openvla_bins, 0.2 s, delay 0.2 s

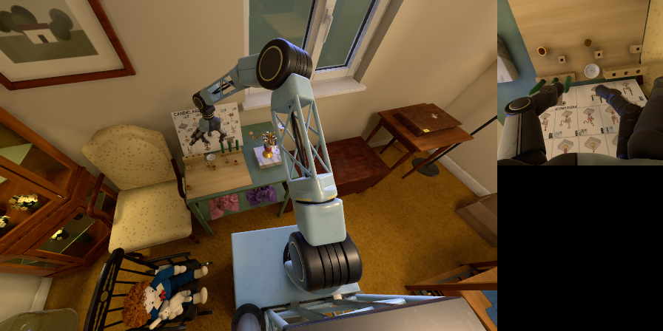R -208 -149 1045, -1 59 81, -100 5 -5, 58, tips 0 -42 176, 30 125 157, 0 39 178, -30 125 157. Base. Head -7 54. Camera 1741, 0 -58 -81

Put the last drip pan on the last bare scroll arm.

116 139 148 129 96 85 95 128 128 128 128 128 128 128 128 128 128 128 128 128 128 128 128 128
